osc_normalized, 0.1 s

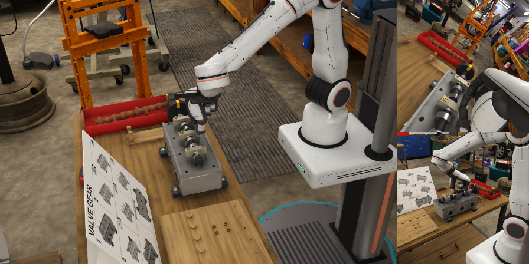R 510 -4 153, 1 0 -100, 0 -100 0, 0, tips 23 57 154, 27 78 157, 10 64 89, -14 60 80, -31 59 72. Base. Camera 758 1172 958, -17 -81 -56, -97 24 -5

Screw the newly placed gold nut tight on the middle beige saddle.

[0.001, 0.000, 0.002, 0.000, 0.000, 0.000, 1.00, -0.008, -0.022, 0.010, -0.004, 0.025, 0.010, 0.000, -0.007, 0.006, 0.002, -0.008, 0.001, 0.000, 0.000, 0.000, 0.000, 0.000, 0.000]
